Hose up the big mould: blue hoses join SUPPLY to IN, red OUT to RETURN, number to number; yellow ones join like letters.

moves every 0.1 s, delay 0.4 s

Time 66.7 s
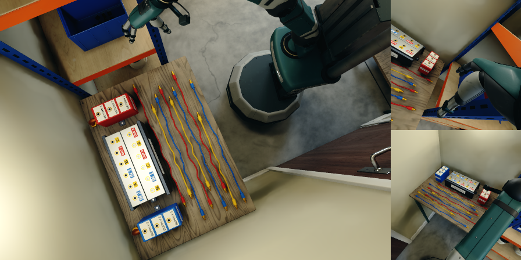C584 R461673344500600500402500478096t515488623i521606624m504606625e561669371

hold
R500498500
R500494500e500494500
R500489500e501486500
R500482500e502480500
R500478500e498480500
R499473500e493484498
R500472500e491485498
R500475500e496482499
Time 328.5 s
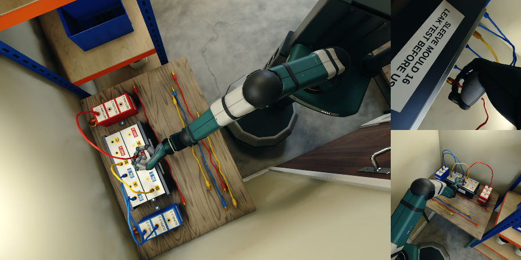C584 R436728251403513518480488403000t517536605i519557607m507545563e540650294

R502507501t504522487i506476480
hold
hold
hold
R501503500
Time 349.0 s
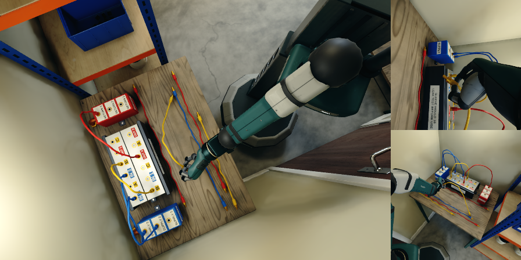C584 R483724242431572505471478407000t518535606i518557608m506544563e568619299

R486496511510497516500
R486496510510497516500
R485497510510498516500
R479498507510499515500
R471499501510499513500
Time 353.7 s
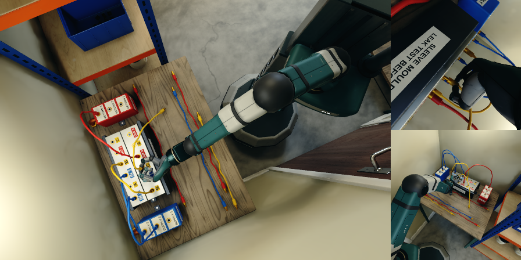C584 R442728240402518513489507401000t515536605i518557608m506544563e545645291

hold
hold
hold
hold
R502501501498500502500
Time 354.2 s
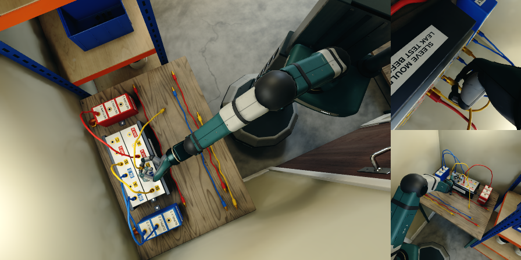C584 R443726241403519513489508401000t517536605i518557608m506544563e546643291

R503502501496500504500
R503502501496500505500
R502502501496500504500
R501503501
R500504501
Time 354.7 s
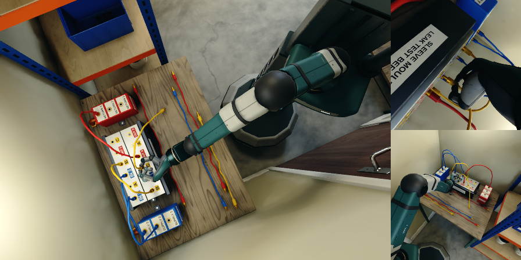C584 R442726240402518513489507401000t517536605i518557608m506544563e545643291

R498503500
R497503498
R495503497
R495504497
R496504498
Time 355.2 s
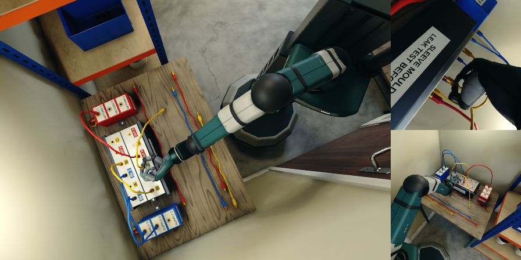C584 R443727241402513512488500401000t517536605i518557608m506544563e544646290

R497503499
R499502500
R501503501
R502504501
R503506502
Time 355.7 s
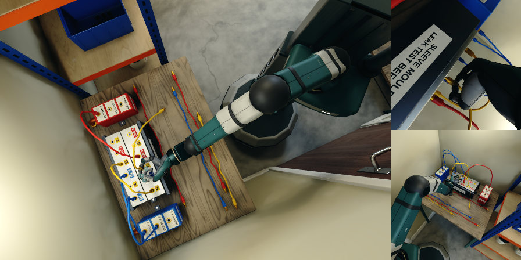C584 R442728240402513512488500401000t516536605i518557608m506544563e543647290

hold
Rt507525483m500501500
hold
hold
hold
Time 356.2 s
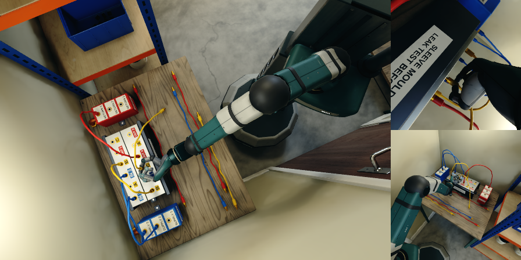C584 R442728240402513512488500401000t516536605i518557608m506544563e543648290

hold
hold
R499505500
R499506500
R500507500
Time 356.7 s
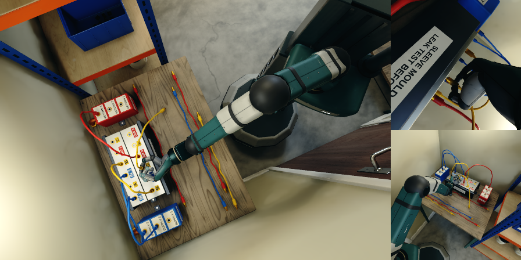C584 R442728240402513512488500401000t517536606i518557608m506545563e543648290

R502506501
hold
R500506500
R499506500
hold
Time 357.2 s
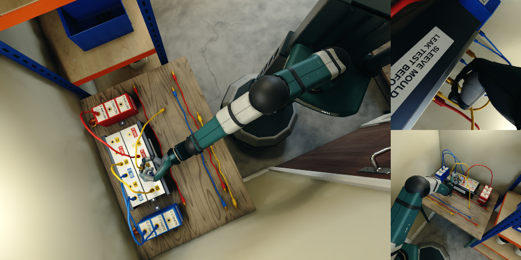C584 R442729240402513512488500401000t517536606i518557608m506545563e543648290

hold
R500505500t503514493i503485491
R500504500t501500500i500499500
Rt500498500i500502500
R500503501t500496500i499504499
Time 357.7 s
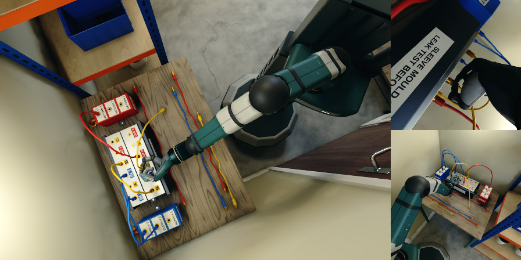C584 R443729240402513512488500401000t517536606i518557608m506545563e543648290

R499499500t500493501i499507499m500499503
R499493500500500499500t500493501i499507498m500499506
R500490500501500498500t500496500i499504499
R500490500501500498500t501501500i500501500m500500506
R500494500i500499501m500500506
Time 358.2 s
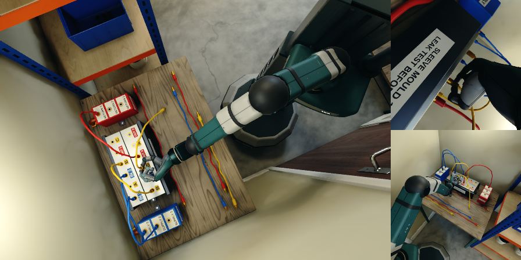C584 R443730240402513512488500401004t517533606i518559609m506545563e543648290

Ri500499500m500499505
Rm500500502
Rm500500502
Rm500500501
Rt500504500i501495500
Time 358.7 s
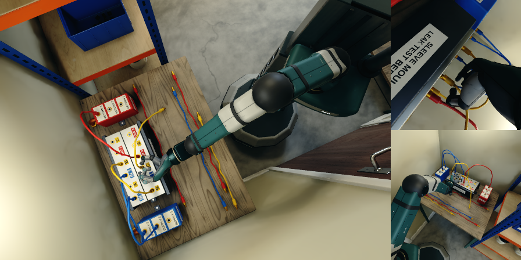C584 R442726240402515512488502401011t517528607i517565608m506544571e545645291

hold
Rt500504499
Ri500495500
Rt500502500i500495500
Rt500502500i500495500
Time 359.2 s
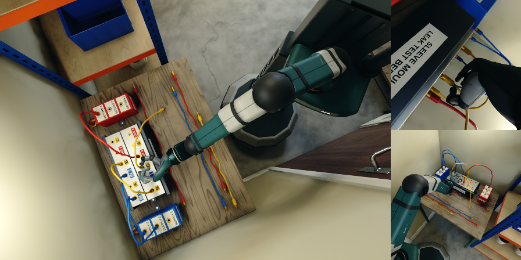C584 R442726240402515512488502401007t518531607i518563608m506543574e545645291

Rt500503500i501495500
Rt500498500i501495500
Rt500502498i501496498
R499500500t500504498m500500499
Ri500497498m500500498
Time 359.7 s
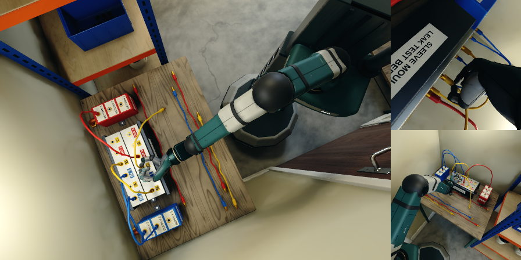C584 R442726240402515512488502401000t518535606i519556608m506543574e545645291

Rm500500497
hold
hold
R501500500i501496498
R501501500
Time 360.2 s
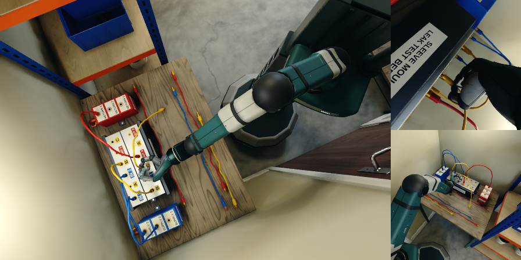C584 R442726240402515512488502401000t518536606i519553608m506543573e545645291

R501502500m500500499
R500505500
R500510500
R500515501500500499500
R501520501
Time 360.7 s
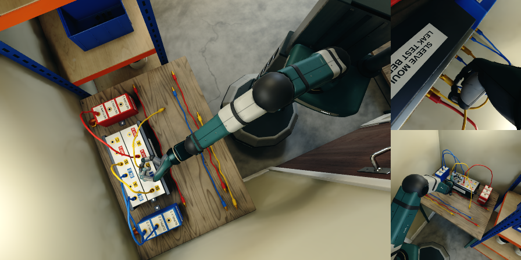C584 R443726240402515512488502401000t518536606i519553608m506543571e545645291

R501524501t501504498i501495497
hold
R501523501t502504498i502493496
Rt502505498i502492495
hold
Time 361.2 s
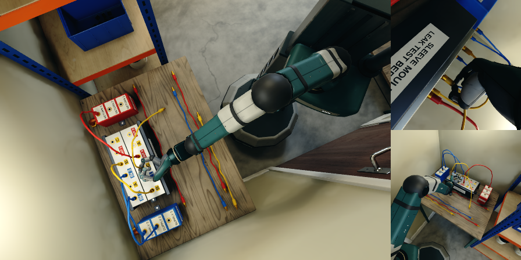C584 R442727240402514512488500401000t517537606i519555609m506543570e544646290

R502522501
R502517501t502506497i502490494
R503513501
R503515501t502508496i502489493m500500499
R503519501
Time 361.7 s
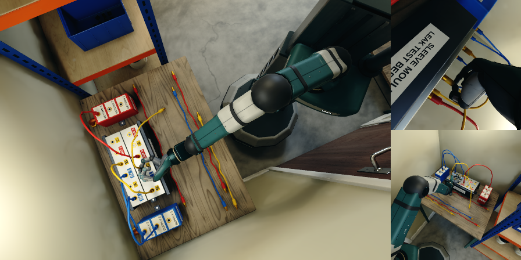C584 R442727240402514512488499401000t517538606i519555609m506543570e543647290

R503523501t501509495i501488492
R502524501
R501521501t502510495i503487492
R501522501
Rt502511494i503486491m500500499
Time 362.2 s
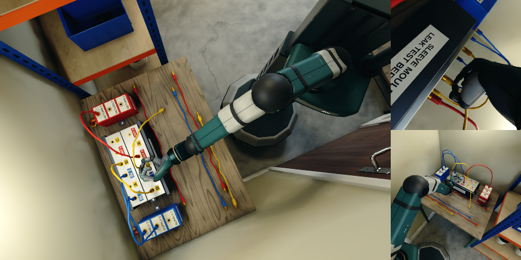C584 R443727240402514512488500401000t516538606i518555609m506543570e544646290

hold
R500520500t502511493i503485490
R500516500t502507496i502491493m500500501
R500510501t501498500i500502497m500500502
R500504501t501491501i499510498
R501499500t501489503i499511499m500500502
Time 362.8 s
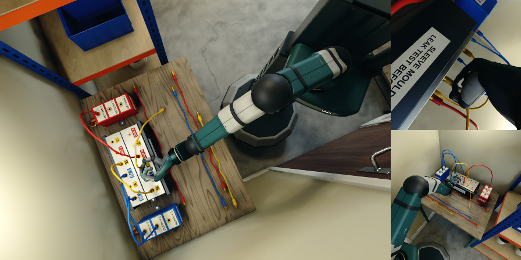C584 R443728240402514512488499401000t517538606i518555609m506543569e544647290

R501498500t501489503i499511500m500500502
R501496500t500496500i499504500m500500502
R505495500m500500503
R512492499500499500500i500499500
R524487504t500501499i500499500
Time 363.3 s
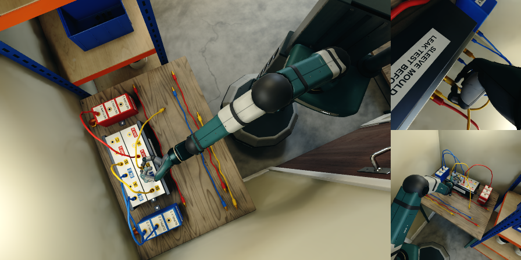C584 R443728241402516512488501401006t517532607i518562607m506543571e545645290

R534483510500499500500
R541482518500499500500
R543482524501500499500
R539482532505501496500
R531483538508502492500
